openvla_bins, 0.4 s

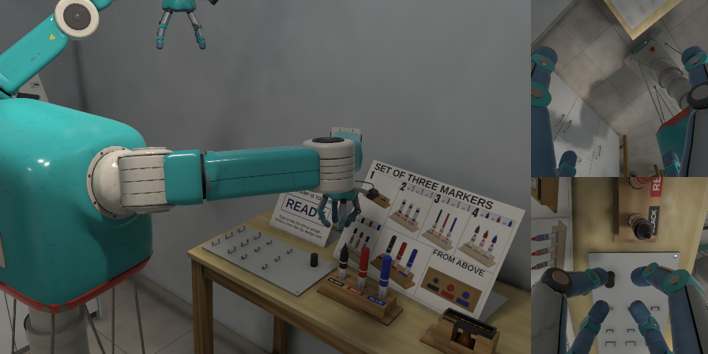R 181 115 1252, -3 93 37, -100 0 -9, 32, tips 0 -23 123, 23 0 123, 0 22 123, -23 0 123. L -217 -344 1268, -3 92 38, 83 24 -51, 126, tips 0 73 123, 73 0 123, 0 -73 123, -73 0 123. Base. Camera 751, 3 -92 -38

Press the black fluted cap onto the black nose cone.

96 159 186 128 128 128 65 128 128 128 128 128 128 128 128 128 128 128 128 128 128 128 128 128 128 255 128 128 128 128 128 128 128 128 128 128 128 128 128 128 128
